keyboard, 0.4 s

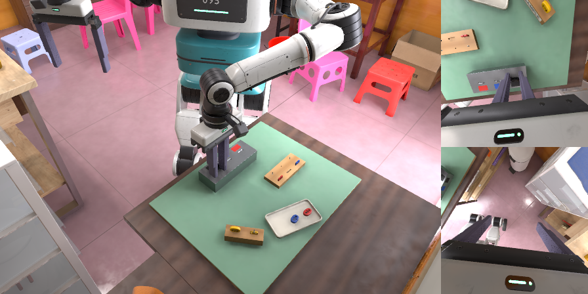R -366 458 772, 0 100 0, -98 0 19, 128. L -10 662 587, 0 100 0, -70 0 -71, 24. Base. Camera 728, 0 70 71, 100 0 0

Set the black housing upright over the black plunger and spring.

L> z15
